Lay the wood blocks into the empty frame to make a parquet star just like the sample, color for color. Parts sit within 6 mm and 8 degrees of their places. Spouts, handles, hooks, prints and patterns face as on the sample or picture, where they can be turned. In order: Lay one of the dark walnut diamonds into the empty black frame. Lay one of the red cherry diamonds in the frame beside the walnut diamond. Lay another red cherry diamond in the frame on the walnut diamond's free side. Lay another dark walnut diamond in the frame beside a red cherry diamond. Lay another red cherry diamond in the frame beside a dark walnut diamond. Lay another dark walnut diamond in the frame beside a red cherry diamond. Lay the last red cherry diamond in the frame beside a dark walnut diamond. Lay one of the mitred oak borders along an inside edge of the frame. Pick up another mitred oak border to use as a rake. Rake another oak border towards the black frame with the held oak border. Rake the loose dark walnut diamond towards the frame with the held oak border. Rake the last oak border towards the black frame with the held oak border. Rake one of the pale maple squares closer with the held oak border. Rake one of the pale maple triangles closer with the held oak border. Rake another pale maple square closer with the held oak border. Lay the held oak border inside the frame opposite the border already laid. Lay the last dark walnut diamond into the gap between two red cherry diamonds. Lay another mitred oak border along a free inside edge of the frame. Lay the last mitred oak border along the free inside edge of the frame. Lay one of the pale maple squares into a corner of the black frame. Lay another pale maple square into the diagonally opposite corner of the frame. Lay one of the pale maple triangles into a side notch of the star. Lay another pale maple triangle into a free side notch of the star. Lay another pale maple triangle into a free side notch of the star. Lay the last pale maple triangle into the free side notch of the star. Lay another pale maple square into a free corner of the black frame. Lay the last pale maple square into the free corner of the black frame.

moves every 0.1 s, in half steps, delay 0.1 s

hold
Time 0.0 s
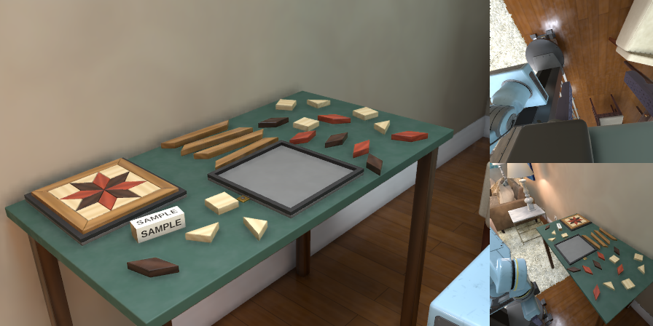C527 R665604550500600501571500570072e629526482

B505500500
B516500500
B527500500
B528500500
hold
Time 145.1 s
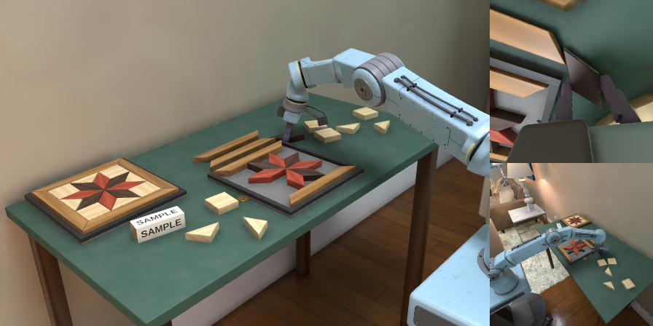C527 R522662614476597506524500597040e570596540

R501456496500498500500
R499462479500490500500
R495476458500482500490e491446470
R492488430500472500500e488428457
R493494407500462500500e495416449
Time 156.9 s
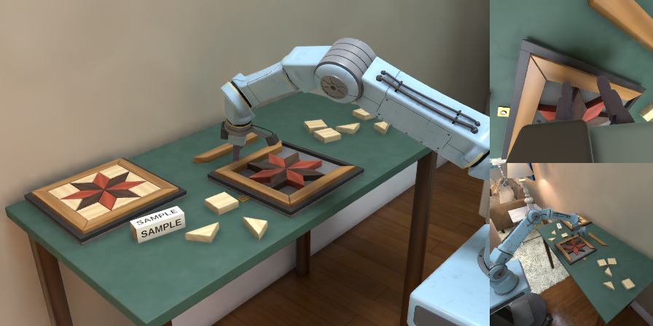C527 R485654575485594532504469595036e545579502

R472500608529438505500
R472502608533438504500
R471502605534442502500
R474500600534448502500
R478502585530458501500
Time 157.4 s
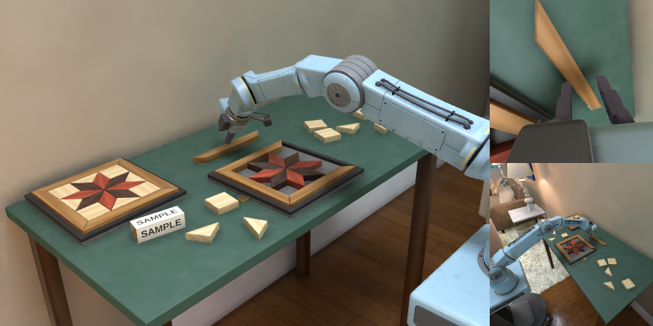C527 R479654601464583542460446574036e551591520

R484504564523468500500
R492508542516480500500
R495506522510490500500
hold
hold
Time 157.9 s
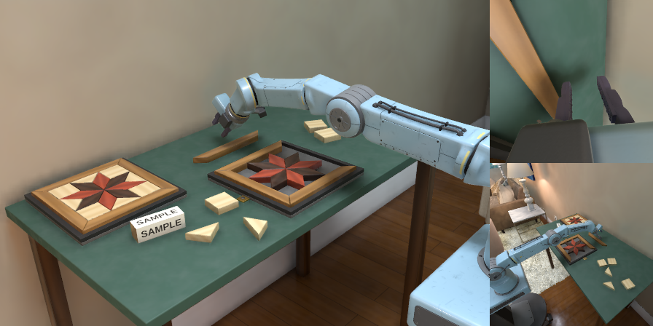C527 R476655614455576546446436554036e554611531

hold
R500506500
R500512500
R500520500
R500524500
R500522500
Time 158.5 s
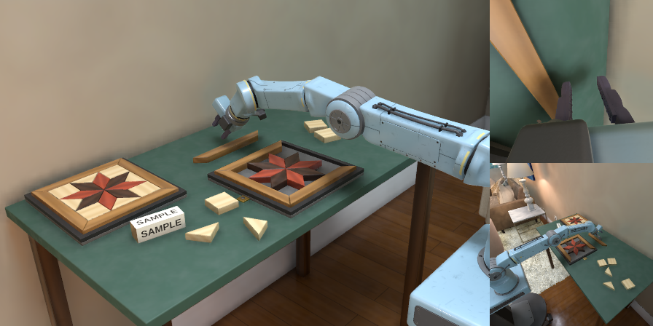C527 R476658614455576547446435554036e554612531

R501514498
R505506494497500497500
R510500488494500495500
R517502483493500492500
R522502479490500490500
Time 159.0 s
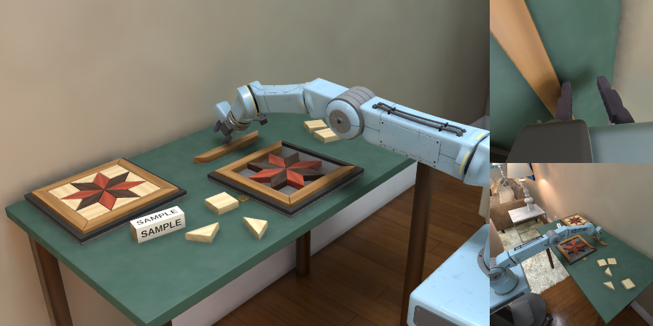C527 R477661612457579544445438556036e554608530

R524500476489500488500
R524500476489500488500
R523500475489500488500
R522502476489500488500
R519502479489500491500
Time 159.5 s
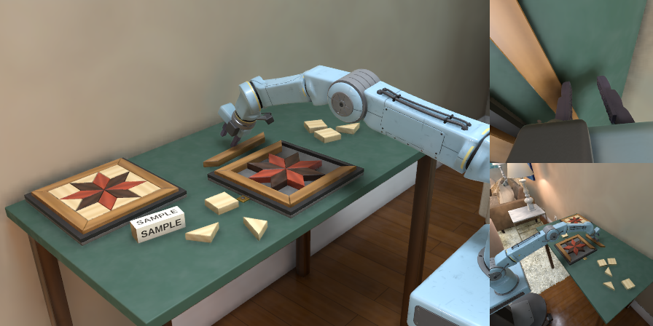C527 R484661605466587536439450562036e555599528

R515500484492498494500e498484490
R508494493e496490492
R501484498e498494499
R499480504e502498501
R497480503e502498501
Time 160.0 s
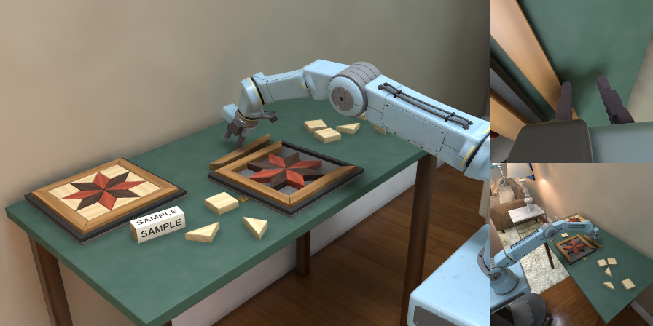C527 R486659603469590532437455563036e555596527

hold
hold
hold
R500500500
R501498498498500499500
R508498493497498495500
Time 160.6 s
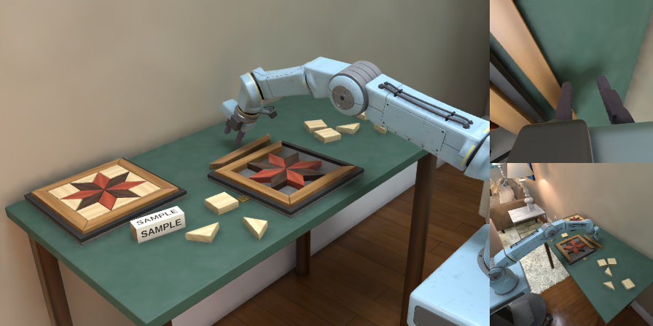C527 R486657603469590532437456563036e555596527

R517496488492496491500
R529496477484494485500
R539496470479490478500
R534496474481490479500
R522498482487494487500
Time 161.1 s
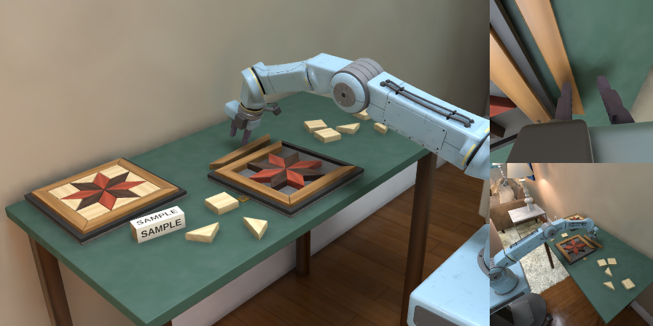C527 R492657598478595520429470564036e556595528

R510500490
R504500495497500497500
R500500500498500499500
hold
R500500500
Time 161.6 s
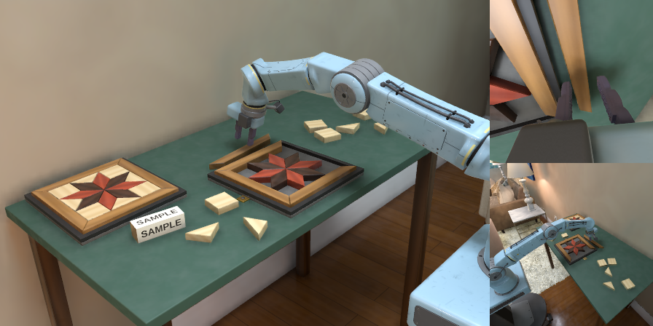C527 R495656596484598514426479564036e556595528

hold
R500504500
R500510500
R500518500
R500524500
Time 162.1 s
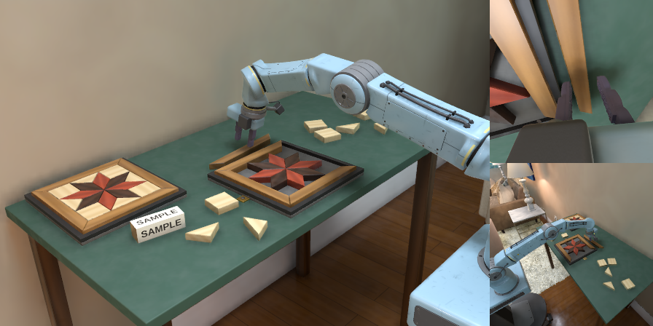C527 R495658596484598514426479564036e556596528

R500528500
R500526500
R500518500
R500512500500500500487
hold
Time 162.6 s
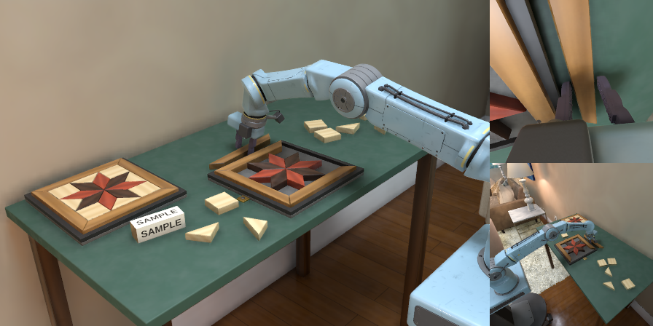C527 R495664596484598514426479564035e556599529

hold
hold
hold
hold
R500498500500500500490
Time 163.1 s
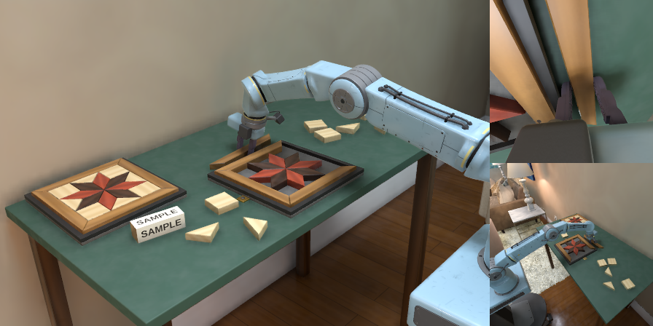C527 R495664596484598514426479564030e556599529

R501492498
R503480500500502500500
R511464496500512500500
R522456492500524500500
R537460486500540500500
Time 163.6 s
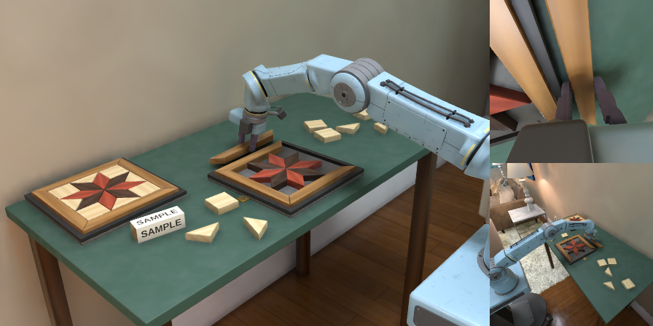C527 R497659596485598515430479568030e556595528

R548474482500554500500
R556486478501564498500
R559496478500566497500
R562500478498568499500
R562500478500570500500e488468457
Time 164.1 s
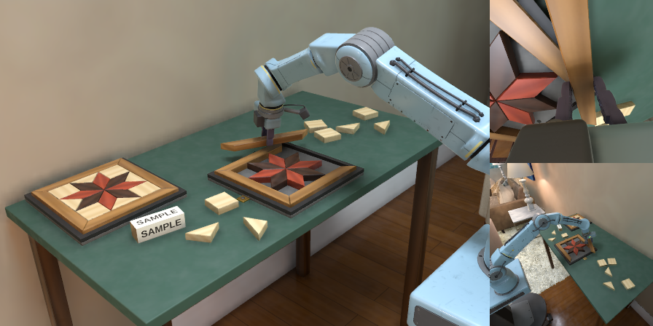C527 R513654590496598520483479596030e557575516

R560498477500570500500e485474457
R560500476500568500500
R563500479500568497500
R559500478500568497500
R553502479500562500500
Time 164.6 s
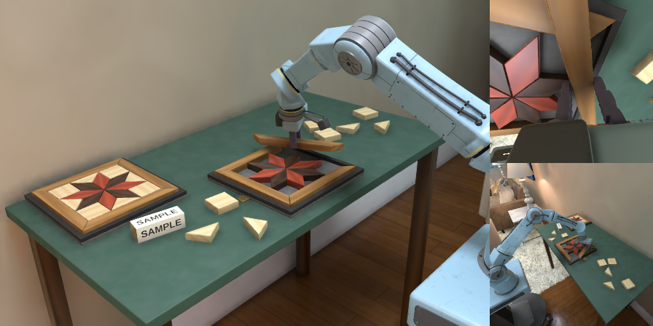C527 R529654583509598519546479586030e554569506

R548502482500552500500
R533506488498536499500
R519510492498522499500
R510508498500510500500
R503502500
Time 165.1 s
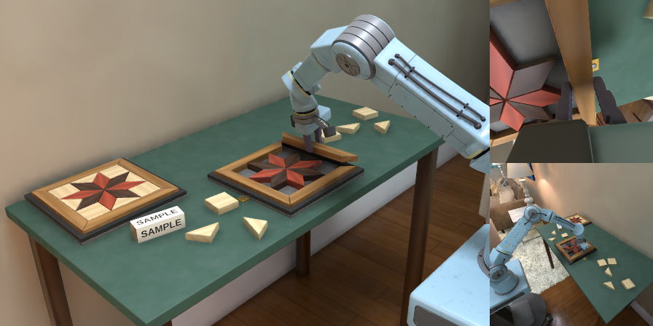C527 R537656580514598515570480569030e553568504

hold
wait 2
R498504499
R498508499
R500510500
R500510500
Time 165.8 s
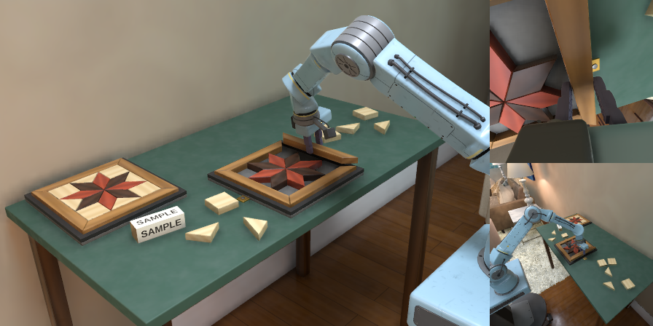C527 R537657580514598515570480568030e553569504

R498508499
R497504497
R497502495
R497502495
R498504496
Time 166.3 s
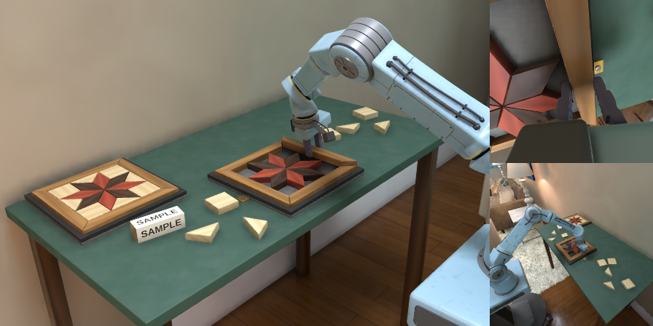C527 R537659580514598515570480568030e552570504

R500506497
R500508500
R500510500
R500510500
R500508500
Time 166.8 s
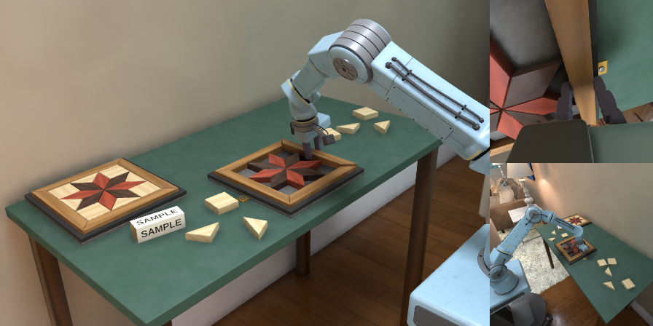C527 R537661579514598515570480568030e551571504

R500506500
hold
hold
R500500500500500500510
R500500500500500500505
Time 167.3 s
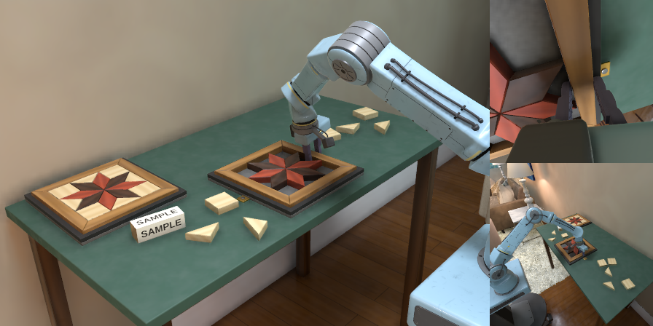C527 R537662579514598515570480568030e551571505

hold
hold
hold
R500492500e495500493
R500484500
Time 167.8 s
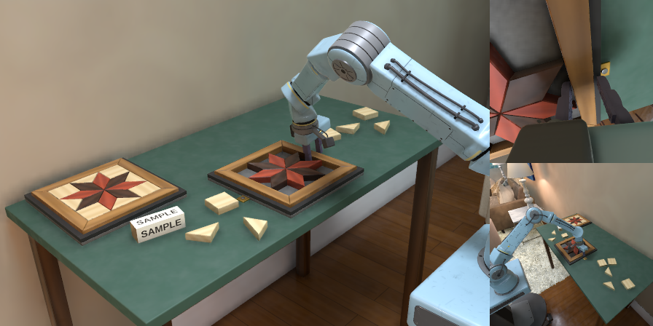C527 R537662579514598515570480568036e551571504

R500474503500496500500
R502466507498492499500
R511472519496480499500
R519486533492466501529
R531498554487452500500
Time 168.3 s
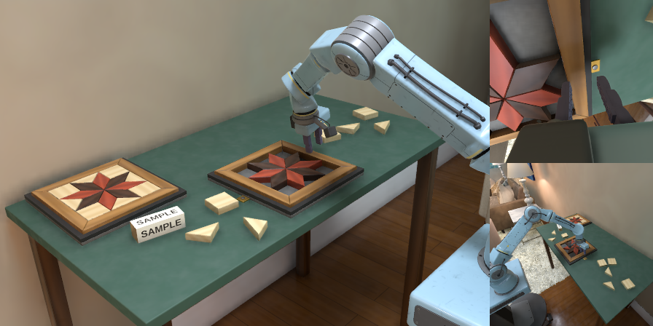C527 R538655582513598514561481577036e556567508

R535500564484440500500
R540500568486436502500
R542500570487434503500
R540500568487432503500
R542500570489434504500
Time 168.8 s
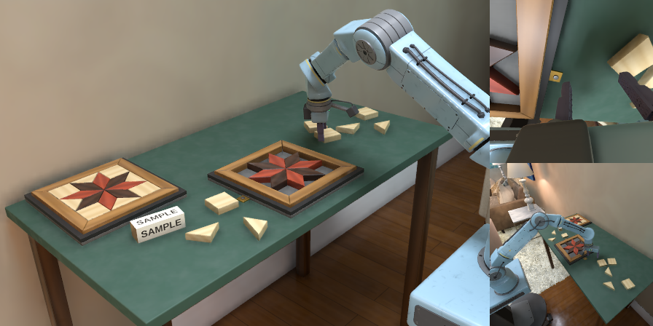C527 R547655598507599508515492599065e568570524

R538502564491438505500
R530504555492446507500
R523508539495460506500
R516510525497476503500
R507506513499488502500
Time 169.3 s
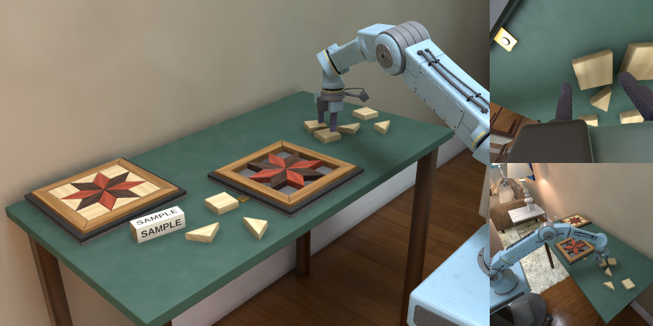C527 R557656614500600501461499592065e583580541

R502504504
hold
hold
hold
hold
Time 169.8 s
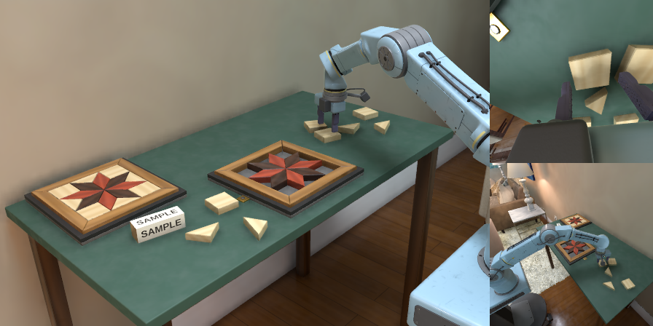C527 R558657615500600500458499591065e583581542

R500504500
R500510500
R500518500
R500522500
R500520500
R500514500500500500485
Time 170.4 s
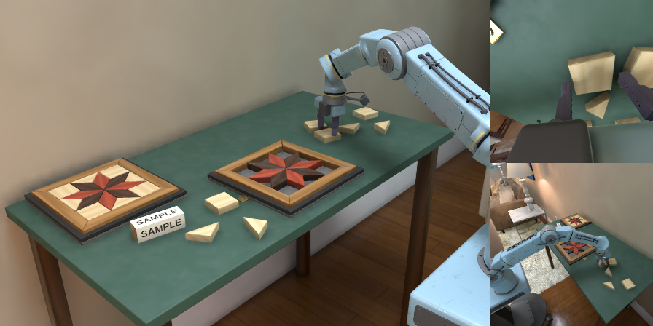C527 R558660615500600500458499591065e583583542

hold
hold
hold
hold
hold
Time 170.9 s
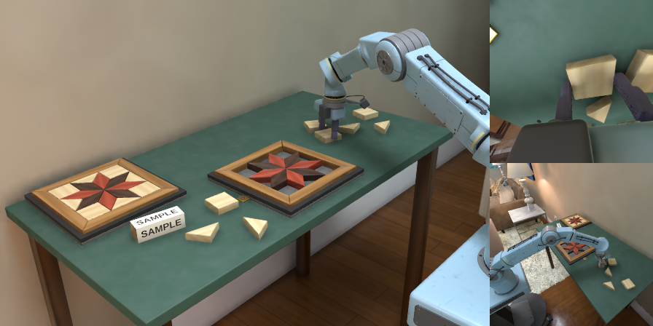C527 R558662615500600501458499591057e583583543

R500500500500500500490
R498492499e492498494
R495480493500498500500
R481464482500494500500
R468454466500490500500
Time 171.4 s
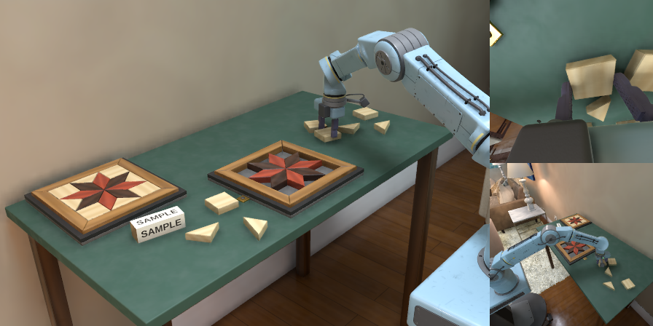C527 R557660614500600500457499590057e581581540

R443462444500484500500
R425478424500478500500
R414490415500474500500
R414496413500474500500
R420500418500476500500
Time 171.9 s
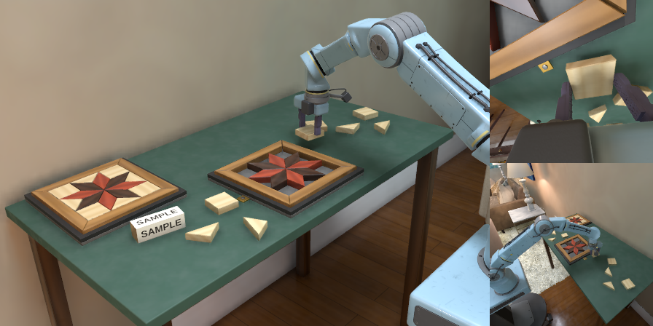C527 R538652596499600501441499581057e573570528

R430502428500480500500
R451506450500486500500
R468508469500492500500
R487506487
hold
